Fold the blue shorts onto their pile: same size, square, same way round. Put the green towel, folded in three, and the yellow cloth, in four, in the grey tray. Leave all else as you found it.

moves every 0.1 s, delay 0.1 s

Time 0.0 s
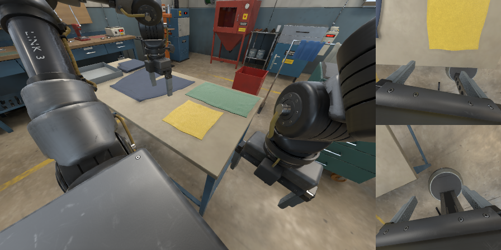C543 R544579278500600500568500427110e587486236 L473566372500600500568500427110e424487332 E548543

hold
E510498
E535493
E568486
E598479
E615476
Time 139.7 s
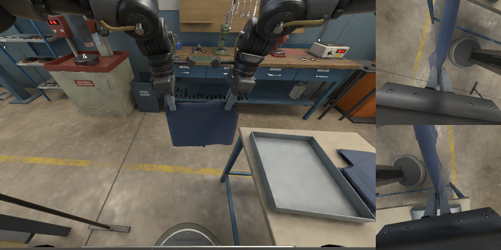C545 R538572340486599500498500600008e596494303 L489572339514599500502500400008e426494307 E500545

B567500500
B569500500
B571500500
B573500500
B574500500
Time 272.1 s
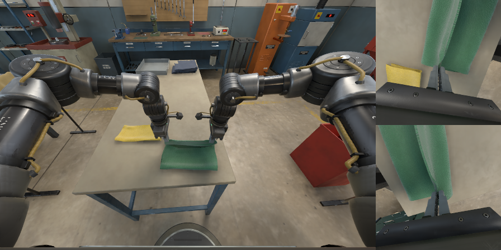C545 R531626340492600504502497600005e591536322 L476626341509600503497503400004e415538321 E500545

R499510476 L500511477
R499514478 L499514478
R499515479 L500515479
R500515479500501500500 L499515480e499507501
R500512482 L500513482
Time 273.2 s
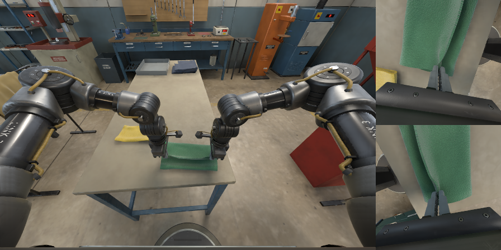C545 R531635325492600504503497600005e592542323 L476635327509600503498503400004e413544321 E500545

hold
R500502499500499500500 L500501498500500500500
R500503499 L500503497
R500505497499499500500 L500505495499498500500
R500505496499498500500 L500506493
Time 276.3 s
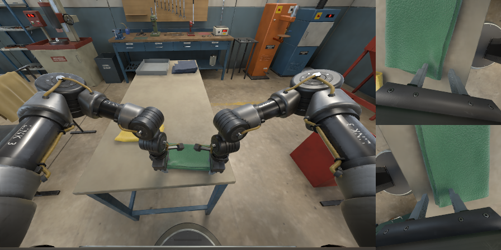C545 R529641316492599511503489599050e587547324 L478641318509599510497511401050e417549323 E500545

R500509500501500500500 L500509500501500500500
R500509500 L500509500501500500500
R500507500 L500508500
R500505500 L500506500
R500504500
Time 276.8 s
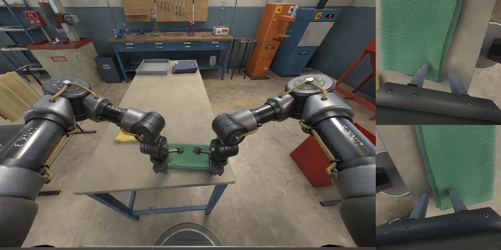C545 R529645316492599512503488599050e586550325 L478645318509599512497512401050e418552323 E500545

R500503500500500500500
hold
hold
R500502501499500500485 L500502501499500500486
R500502503 L500502502
L500502503
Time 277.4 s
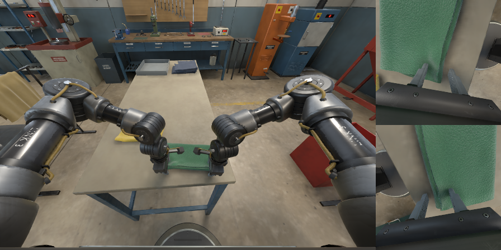C545 R529645316492599513503487599050e586551325 L478645318509599512497513401048e418552323 E500545

R500502503 L500502503
R501502502e499499500 L500502503
R501502502
R500502502
L500502502
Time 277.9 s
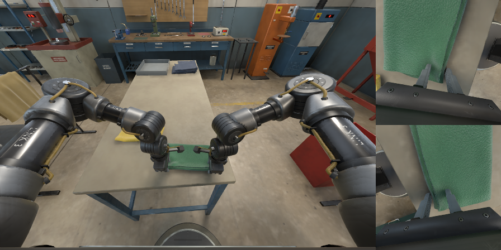C545 R529645318492599513503487599035e587549325 L478645319509599512497513401036e418552324 E500545

hold
hold
hold
R501503502500500500490 L500503502500500500490
R501503503500500500490 L500503503500500500490
R501502504500500500490 L500502504500500500490
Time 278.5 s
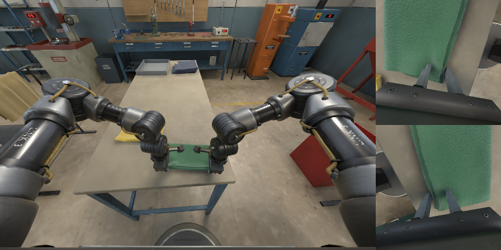C545 R529645318492599513503487599032e587550325 L478645320509599513497513401032e417552323 E500545

R500502504499500500490 L500502504499500500490
R500503503 L500503503
R500503503 L500503502
hold
R501503502
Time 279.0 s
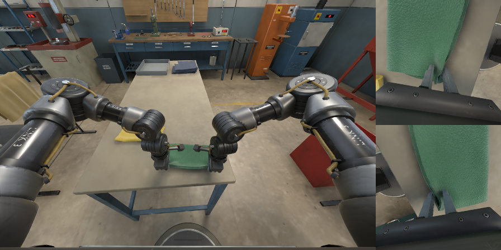C545 R528645319492599513503487599022e587549325 L478645321509599513497513401022e417552324 E500545

hold
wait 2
R501503503500500500490 L499503503499500500490
R501503504500500500490 L499503504499500500490
R501503505499500500490 L499504505499500500491
R501503504499500499490 L499504505500500500493
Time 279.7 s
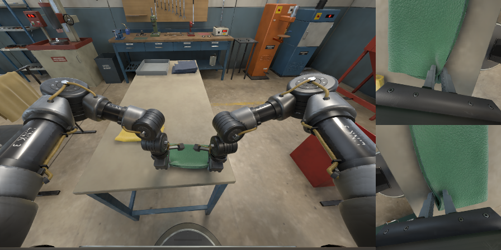C545 R528645320491599513503487599015e588549325 L478644322509599512496512401013e417552323 E500545

R502503503499500499492 L499504503500500501494
R502504502499500499494 L499505502500499501495
R502504502499500500495 L499505502499499501495
R502504501500501500495 L499505501499500500495
R502505501500501500495
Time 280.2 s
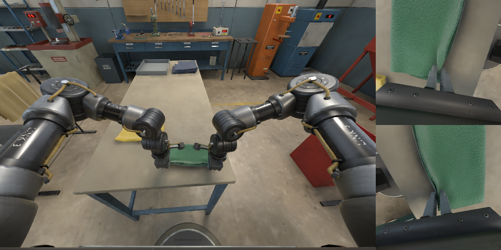C545 R528644321491599513503488599009e588549325 L478644323509599512497513401009e417552323 E500545

R502505501
R502505501499500499500
hold
R502502502 L499502502499500501500
R502497503498500500500 L499498503498500501500e501494500
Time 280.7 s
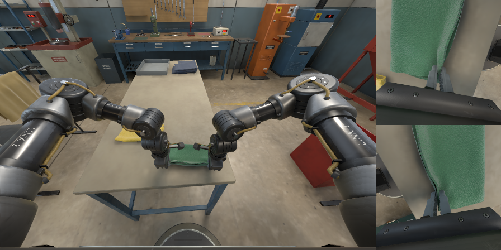C545 R528644321491599513503487599008e588549325 L478644323510599512497513401008e417552323 E500545

R502490506497500500500 L499491506e500488499
R501482508497500500500 L499483508497500501500e498483499
R500476511497500500500 L499476510497500500500
R499474513497500500500 L498474512497499500500
R499478513497499500500 L498477513497499500500
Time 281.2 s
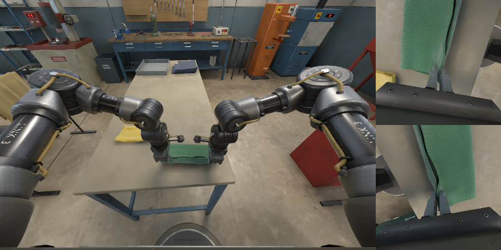C545 R528636325491599508503492600007e590543323 L478636326509599508497508400007e415545322 E500545

R499477516498499500500 L498476515
R499478516498499500500 L499477514498500500500
R499477515498499499500 L499477514498499500500
R499476514498499499500 L498477512497499501500
R498475513498499500500e497480496 L498476511e501478495
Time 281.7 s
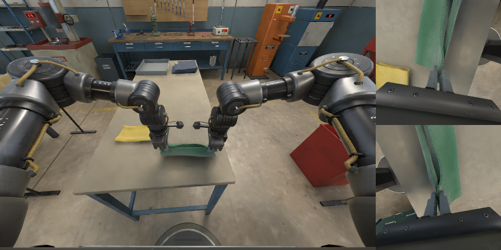C545 R528624333492600504502496600007e590534322 L477624333509600504498504400007e414537321 E500545

R498475511498499500500 L498475510498499500500e501471493
R498475510498499500500 L498474508498498500500e502473493
R498474510498499500500 L498473507498498500500e500476493
R498474510498499500500 L498474507498499500500
R499474507 L498474506
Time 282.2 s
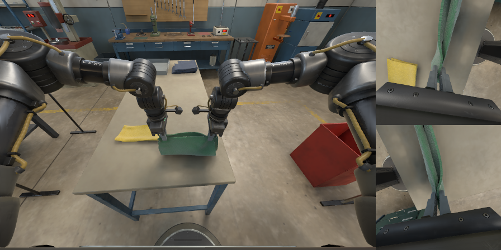C545 R527611338491600501500499600007e589525320 L476610338509600501500501400007e414524317 E500545

R499473503499499500500e496473491 L499474503499499500500
R500472501e496472490 L500472500
R500472500500499499500e498475490 L500472498e502474490
R500475499500499500500e499483492 L500474498e503473489
R500481499 L500480499e502481491
